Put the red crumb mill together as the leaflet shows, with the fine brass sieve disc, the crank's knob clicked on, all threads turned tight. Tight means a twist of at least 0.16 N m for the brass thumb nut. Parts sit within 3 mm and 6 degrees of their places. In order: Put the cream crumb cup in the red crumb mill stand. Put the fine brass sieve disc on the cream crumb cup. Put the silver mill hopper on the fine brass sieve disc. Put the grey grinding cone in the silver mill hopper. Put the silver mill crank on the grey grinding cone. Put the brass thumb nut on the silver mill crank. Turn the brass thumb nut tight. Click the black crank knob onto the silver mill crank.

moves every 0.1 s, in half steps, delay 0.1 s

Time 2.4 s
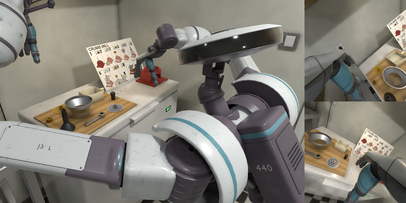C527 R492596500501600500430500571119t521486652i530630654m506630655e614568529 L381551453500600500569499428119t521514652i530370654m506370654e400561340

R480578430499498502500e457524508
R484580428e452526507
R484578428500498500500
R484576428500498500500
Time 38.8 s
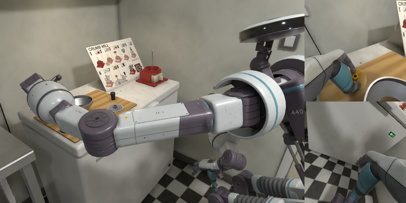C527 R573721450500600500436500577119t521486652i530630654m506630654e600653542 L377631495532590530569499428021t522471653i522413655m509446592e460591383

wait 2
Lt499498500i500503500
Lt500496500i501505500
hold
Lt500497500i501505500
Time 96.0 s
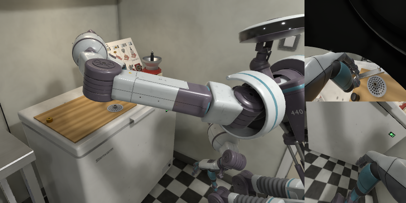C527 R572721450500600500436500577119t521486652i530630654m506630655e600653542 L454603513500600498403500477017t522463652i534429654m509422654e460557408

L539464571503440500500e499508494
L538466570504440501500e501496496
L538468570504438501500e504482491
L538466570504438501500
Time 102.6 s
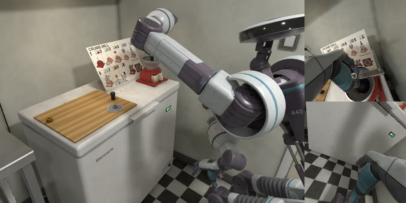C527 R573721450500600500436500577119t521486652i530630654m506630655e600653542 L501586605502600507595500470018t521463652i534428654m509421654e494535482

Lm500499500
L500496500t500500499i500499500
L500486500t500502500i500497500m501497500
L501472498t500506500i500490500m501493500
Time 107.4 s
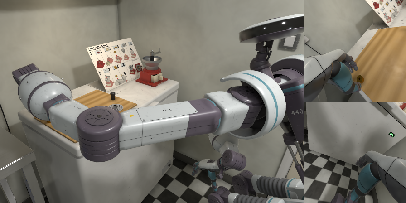C527 R573721450500600500436500577119t521486652i530630654m506630655e600653542 L375623466500600500543500410044t522474653i534410654m509410654e465578365

L502530501t500493499i500502500m500503499
L502538501t499500500m500501500
L500536500t500497499i500501500m500501500
L500524500t500503500
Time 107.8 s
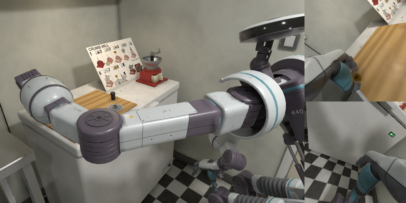C527 R573721450500600500436500577119t521486652i530630654m506630655e600653542 L375629466500600500543500410038t521470653i534412654m509412654e466580365

hold
L502502501
hold
hold
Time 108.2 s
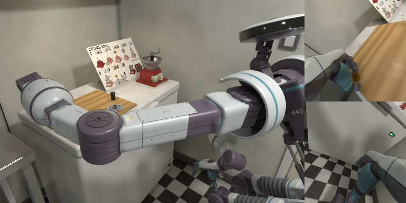C527 R573721450500600500436500577119t521486652i530630654m506630655e600653542 L375631466500600500543500410040t521472653i534412654m509412654e466580365

Lt500499500m500501500
Lt500496500i500503500m500504500
hold
Lt500496500i500503500m500504500
Lt500497500i500503500m500504500
Lt500497500i500503500m500504500
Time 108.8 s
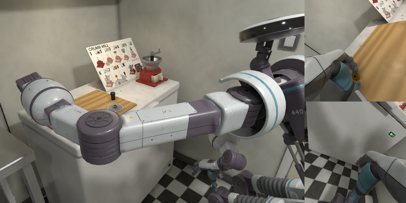C527 R573721450500600500436500577119t521486652i530630654m506630655e600653542 L375631466500600500543500410033t522468653i534415654m509416654e466580365

Lt500497500i500503500m500504500
Lt500497500i500503500m500504500
Lt500497500i500503500m500504500
Lt500502500i500503500m500499500
Li500503501
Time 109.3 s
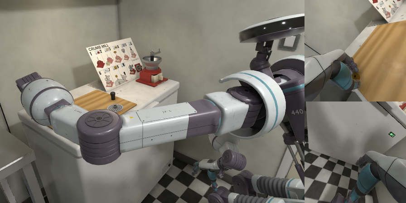C527 R573721450500600500436500577119t521486652i530630654m506630655e600653542 L375631466500600500543500410024t522465653i534420654m509421655e466580365

Li500503501
Li500505500
Lt500495499i500503499m500502499
Lt501484496i499507497m500507497
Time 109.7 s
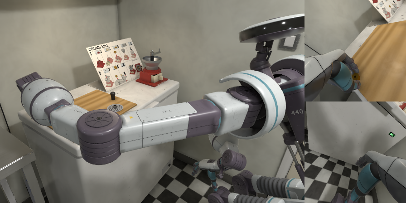C527 R573721450500600500436500577119t521486652i530630654m506630654e600653542 L375631466500600500543500410025t522467653i534424655m509420654e466580365

Lt501482496m500508498
Lt501487497i499507498m500506498
Lt502485496i498508497m499507497
Lt502482495i498510497m499509497
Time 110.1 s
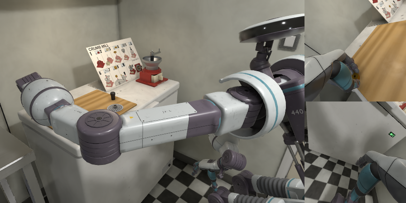C527 R573721450500600500436500577119t521486652i530630654m506630655e600653542 L375631466500600500543500410020t521464653i534424654m509422654e466580365

L500498500
Lt502481495
L500494500i498510497
L500490500
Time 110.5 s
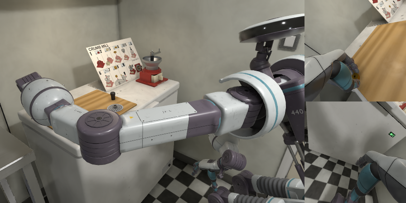C527 R573721450500600500436500577119t521486652i530630654m506630655e600653542 L375631466500600500543500410020t521463653i534424654m508422654e466580365

L500480500
L503472502
L518458519502498501500
L536448539500494500500e500486500
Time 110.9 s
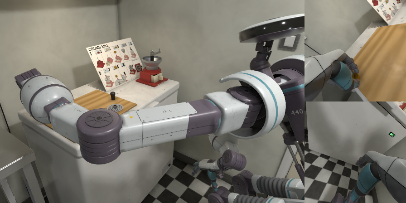C527 R572721450500600500436500577119t521486652i530630654m506630655e600653542 L376627466500600500544500410020t521463653i533424654m508422654e466580365

L554446558500490500500e498484503
L565450571500488500500t502478493i498512496m500510495e496486509
L570456574500488500500t503475492i498513496m500512495e493490512
L570458574500486500500t503473491i498515495m500513495e494488521
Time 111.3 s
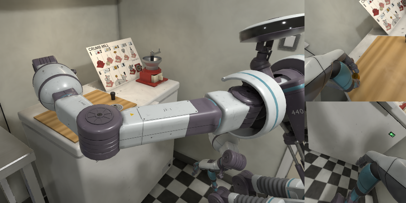C527 R573721450500600500436500577119t521486652i530630654m506630655e600653542 L387616479500600500550501414019t521463653i533424654m509422654e465577365

L570460574500484500500e493486527
L571462575501484498500e491482533
L572464578501484498500m499513494e490480537
L572464578500482500500e488476546
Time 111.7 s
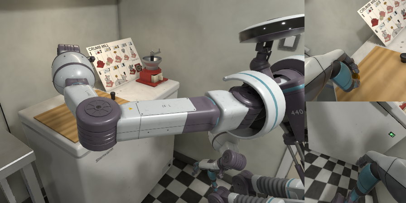C527 R573721450500600500436500577119t521486652i530630654m506630655e600653542 L402608495500600501560501420019t521463653i534425654m509422654e464574371

L572464578500482500500
L573466576498480499500
L573466576498480499500
L572466578500480500500e492466568
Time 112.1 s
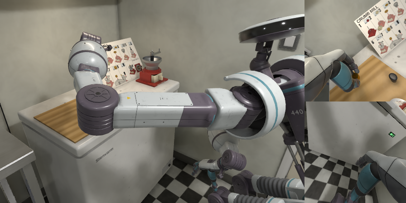C527 R572721450500600500436500577119t521486652i530630654m506630655e600653542 L417600512500600500571500430019t521463653i534425654m508423653e461569381

L573466579500478500500e494460575
L574466578500478500500e496460582
L574468578500478500500
L572470578499478502500
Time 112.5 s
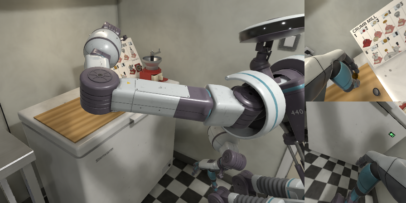C527 R573721450500600500436500577119t521486652i530630654m506630655e600653542 L432593529500600501581500442019t521463653i534425654m508423653e460562397

L572470578499480502500e507464598
L573472579500480500500e513460597
L573470579500478500500e519458602
L573470579500478500500e524462605
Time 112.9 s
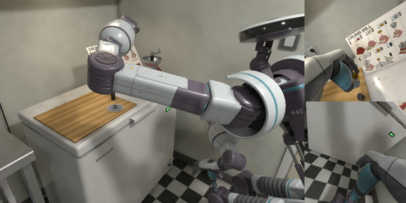C527 R572721450500600500436500577119t521486652i530630654m506630655e600653542 L447587545500600501590500456019t521463653i534425654m508423653e461554417

L573472579500480500500e530464604
L573474579499480502500e535466603
L574474578499480502500e541468605
L574474578500480500500e547470605
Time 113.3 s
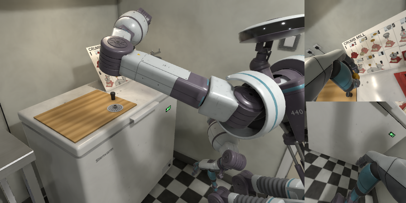C527 R572721450500600500436500577119t521486652i530630654m506630655e600653542 L463581562500600500595500470019t521463653i534425654m508423653e467547439

L574476578500482500500e554468602
L573476579500484500500e558474600
L575476580499484502500e565478601
L575480580499484502500e572480601
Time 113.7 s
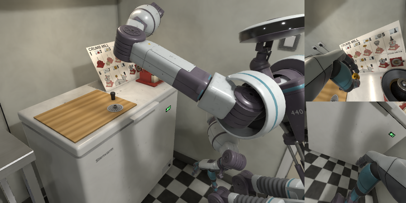C527 R572721450500600500436500577119t521486652i530630654m506630655e600653542 L478576579500600500599500483019t521463653i534425654m508423653e477540461

L575482580500486500500e574486595
L574484578502488501500e578486590
L568492573502488501500e578492586
L561500565502490501500e571500572
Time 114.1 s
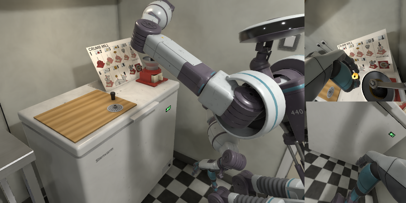C527 R572721450500600500436500577119t521486652i530630654m506630655e600653542 L494572596500600500600500494019t521463653i534425654m508423653e493537482

L539512541
L518518519
L502514504
hold
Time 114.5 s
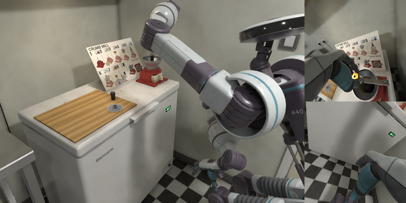C527 R573721450500600500436500577119t521486652i530630654m506630655e600653542 L501575604500600500600500497019t521463653i534425654m508423653e503538492

hold
hold
L500498500500498500500
L498500499
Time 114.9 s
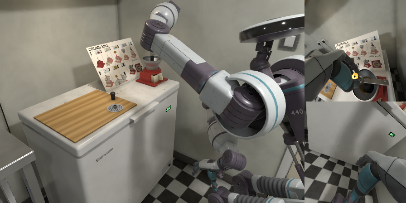C527 R573721450500600500436500577119t521486652i530630654m506630655e600653542 L501575604500600500600500497019t521463653i534425654m508423653e503538492

L497506500
L496512502
L496516502
L499516502
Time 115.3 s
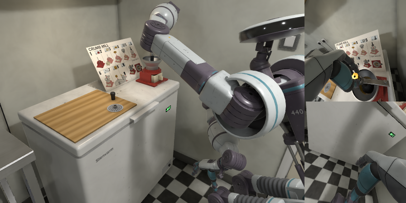C527 R573721450500600500436500577119t521486652i530630654m506630655e600653542 L500576604500600500600500498019t521463653i534425654m508423653e503539493

L500516500
L500514500500502500500t503478493i498510496m500509496
L500510500500514500500t502481494i498508497m500508497
L500502500500530500500
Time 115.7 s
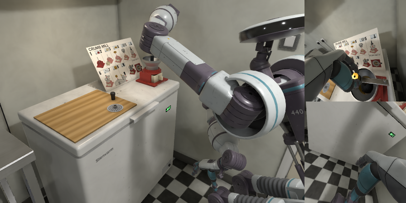C527 R573721450500600500436500577119t521486652i530630654m506630655e600653542 L500580604500600500600500496019t521463653i534425654m509423653e502541493

L498498499500550500500e458498459
L500498500500564500500t502477493i498510497m500510496
L500498500500570500500t503475492i498512496m500511495e446508445
L500498500501570498500t503472490i498514495m500513494
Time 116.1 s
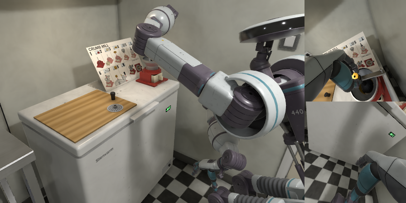C527 R573721450500600500436500577119t521486652i530630654m506630655e600653542 L501580604499600499591500459019t522463653i533425654m509422654e494541485

L500498500501558498500
L499498502503542500500
L499498502503522500500m499513495
L499498502501508498500
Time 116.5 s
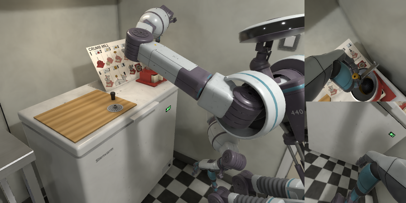C527 R572721450500600500436500577119t521486652i530630654m506630655e600653542 L501580604499600500570501429019t522463653i534426654m509423653e486545477

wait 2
Lt501478493i498509497m500509496
L499496502t500493498i499503499m500503499
Lt500501500i500499500m500499500
L494496501
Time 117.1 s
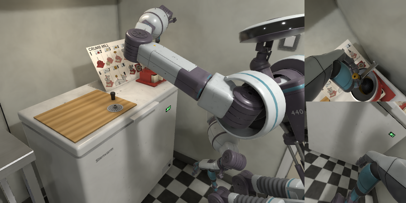C527 R573721450500600500436500577119t521486652i530630654m506630655e600653542 L501580604499600500569500427020t522464653i534425654m509423654e485546476

L471498496i500499500m500499500e493498490
L446502495t500499500i500499500m500499500e488502486
L441502516t499498499i500497500m500497500e499506502
L457506545t499498498i500492500m500494500e519508529
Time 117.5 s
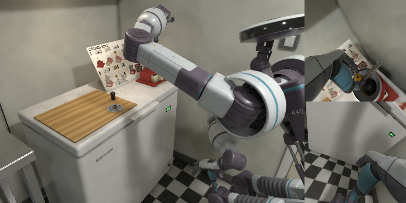C527 R573721450500600500436500577119t521486652i530630654m506630655e600653542 L496579604499600500569500427029t523472654i534424654m509421654e484546474

L495506561i500492500e534506548
L531502555t501500500m500496501e538500546
L557498525t504501501e526492529
L563500492t505505502e506492505
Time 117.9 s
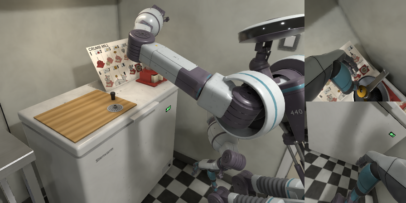C527 R572721450500600500436500577119t521486652i530630654m506630655e600653542 L492580613500600500569499427030t518466651i534416654m509415654e489547482

L543500462t504509502i499499500e483492475
L513502445t500509502
L478500449t499503500
L455502467
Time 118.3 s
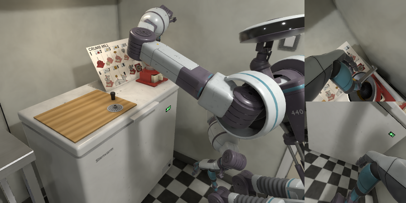C527 R573721450500600500436500577119t521486652i530630654m506630655e600653542 L501580608499600501569501428036t524471653i533415654m509415655e487545479

L447502501t498499500
L455502531t498497500e511502518
L483502552
L513500557t502495500
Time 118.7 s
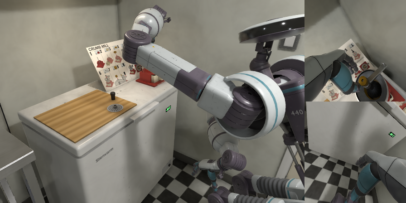C527 R572721450500600500436500577119t521486652i530630654m506630655e600653542 L491580606500600500569500428039t519474654i533414654m509415655e484547476

L543502539t505495500
L562502514t508499501
L557502477t508505501
L534502451t505510502e476488465
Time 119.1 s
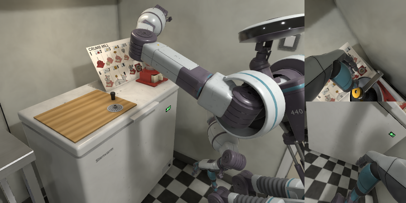C527 R572721450500600500436500577119t521486652i530630654m506630655e600653542 L497580614500600500569500427027t520461652i533414654m509415655e490547483

L495498444t501506501
L465498454t498503500
L448502483t496500499
L446504515
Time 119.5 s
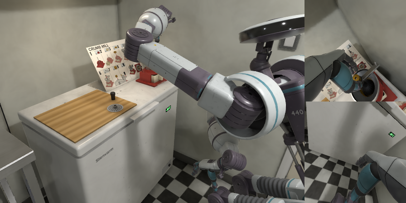C527 R573721450500600500436500577119t521486652i530630654m506630655e600653542 L498580604499600501569501428038t525473654i533414654m509415655e484545475

L468504543t498496499
L497502558t500495500e535500546
L530500550t503496500e538492543
L554498528e527492527
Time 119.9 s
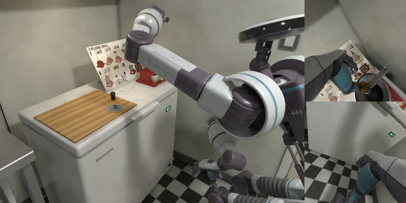C527 R572721450500600500436500577119t521486652i530630654m506630655e600653542 L490581610500600500569500428036t516471653i533414654m509415655e487547480

L560498493t507502501e506490502
L547500463t505508502
L513500445t502509502
L479500444t500505501
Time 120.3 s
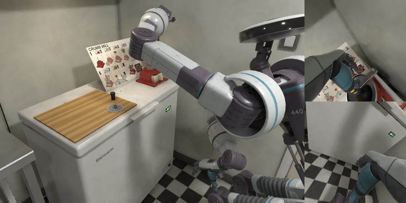C527 R573721450500600500436500577119t521486652i530630654m506630655e600653542 L501580611499600500569500427032t523467653i533414654m509415655e489545481

L454502468t498502500
L444502498t497499499
L456502532t497496499e511502516
L479502552
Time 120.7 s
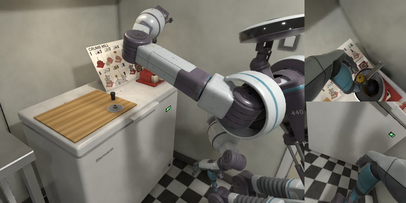C527 R572721450500600500436500577119t521486652i530630654m506630655e600653542 L493580604500600500569501428040t521475654i533414654m509415655e483547475

L515500554t502495500
L542500541t503497500
L559500511t508499501
L561500478t507505501e497488490
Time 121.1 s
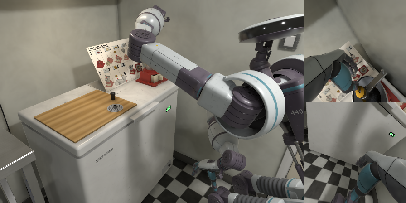C527 R572721450500600500436500577119t521486652i530630654m506630655e600653542 L493580614500600500569500427030t516465652i533414654m509415655e489547483

L535502449t504509502e475490464
L505500436t501507501e464492451
L493498455t499502500
L498502483t498500500
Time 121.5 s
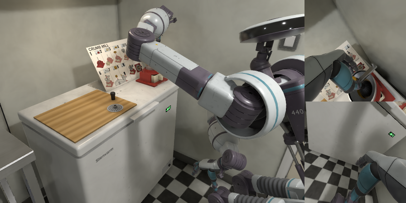C527 R573721450500600500436500577119t521486652i530630654m506630655e600653542 L501580606499600501569501428035t524470653i533414654m509415655e486545477

hold
hold
hold
hold
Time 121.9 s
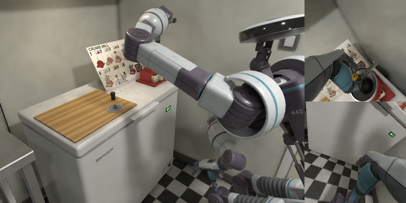C527 R573721450500600500436500577119t521486652i530630654m506630655e600653542 L501581604499600500569501428035t522470653i533414654m509415655e485545476

L497500498
L497500498
hold
hold
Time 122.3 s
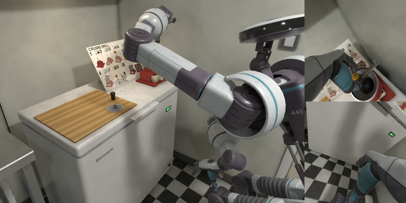C527 R573721450500600500436500577119t521486652i530630654m506630655e600653542 L500580604500600500569500428035t522470653i533414654m509415655e484545475

hold
L468500496500496500500
L440502497500490500500
L439502522501488498500
